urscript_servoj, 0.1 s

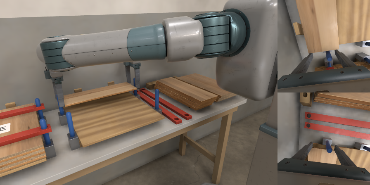R joints 83 -13 -91 52 -96 88 -26, 656 170 121, 0 -3 -100, -100 0 0, 96. L joints 80 59 -84 66 -95 85 -83, 653 594 120, -1 3 -100, -100 -1 1, 97. Torso joints 682. Base. Camera -303 685 524, 80 -46 -39, -51 -86 -2
servoj([1.4533, -0.2223, -1.5901, 0.9010, -1.6807, 1.5326, -0.4473]) # right
rq_move(64) # right
servoj([1.3879, 1.0349, -1.4680, 1.1570, -1.6648, 1.4895, -1.4423]) # left
rq_move(62) # left
set_torso([0.682])
set_base([0.000, 0.000, 0.0000])

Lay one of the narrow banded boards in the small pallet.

servoj([1.3965, -0.2280, -1.6078, 0.8806, -1.7078, 1.4638, -0.4489]) # right
rq_move(65) # right
servoj([1.3319, 1.0211, -1.4854, 1.1344, -1.6388, 1.4050, -1.4595]) # left
rq_move(63) # left
